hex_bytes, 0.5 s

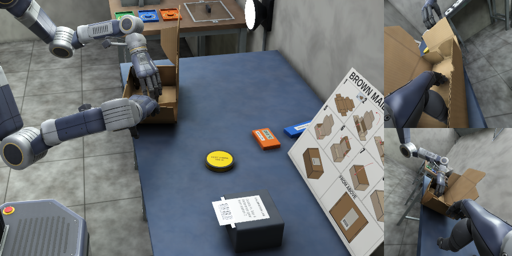R -143 716 1098, 9 92 39, 20 -40 90, 60, tips 15 9 124, 21 84 125, 4 85 125, -13 85 122, -27 87 109. L -168 803 1423, 2 100 -2, -42 3 91, 96, tips 15 13 123, 21 -106 124, 4 -106 125, -12 -107 122, -28 -105 102. Base. Camera 1638, 0 55 83, 100 0 0

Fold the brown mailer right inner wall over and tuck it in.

876B868D46878CF65B6028008008008008008008008008008008008008008008007FC801803800800800000800800800800800800800800800800800800800800800800800800
